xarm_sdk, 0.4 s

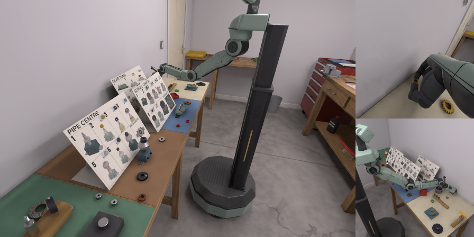R 865 -308 30, 43 20 -88, 48 -88 3, 2, tips 22 40 128, 24 70 131, 8 52 77, -14 50 69. Base. Camera 23 1312 654, 28 -83 -49, -94 -33 3
arm.set_servo_cartesian([864.6, -308.0, 30.2, 177.9, -28.4, 29.7])
arm.set_gripper_position(18)
arm.move_thumb(22.3, 39.5, 128.2)
arm.move_index(24.3, 69.5, 130.5)
arm.move_middle(8.1, 52.5, 77.1)
arm.move_ring(-13.6, 49.9, 69.1)
base.move(0.0, 0.0, 0.0)

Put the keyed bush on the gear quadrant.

arm.set_servo_cartesian([826.2, -281.5, 79.1, 177.9, -31.1, 34.4])
arm.set_gripper_position(0)
arm.move_thumb(23.3, 47.3, 124.7)
arm.move_index(25.5, 61.7, 126.8)
arm.move_middle(8.1, 53.3, 75.9)
arm.move_ring(-13.6, 52.1, 67.6)
base.move(-0.1, 0.0, 0.0)
